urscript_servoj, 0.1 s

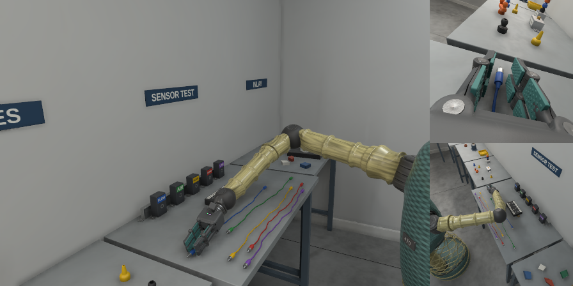R joints 103 49 60 103 8 -12 81, 836 -77 30, 42 84 -34, 89 -45 0, 28. Torso joints 530. Base. Camera 666 799 590, 9 -97 -23, -100 -9 -4
servoj([1.8004, 0.8588, 1.0447, 1.8019, 0.1465, -0.2034, 1.4165])
rq_move(190)
set_torso([0.530])
set_base([0.000, 0.000, 0.0000])

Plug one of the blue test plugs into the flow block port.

servoj([1.8011, 0.8590, 1.0447, 1.8029, 0.1469, -0.2031, 1.4171])
rq_move(254)
set_base([0.000, 0.000, 0.0001])
